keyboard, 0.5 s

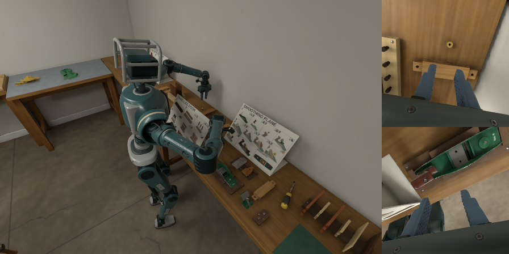R 139 784 730, -1 100 0, 34 0 -94, 50. L 116 841 1381, -1 100 0, 86 1 51, 30. Base. Camera 1826, 0 65 76, 100 0 0

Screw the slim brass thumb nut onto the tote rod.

L> d4 f68 w23 q2
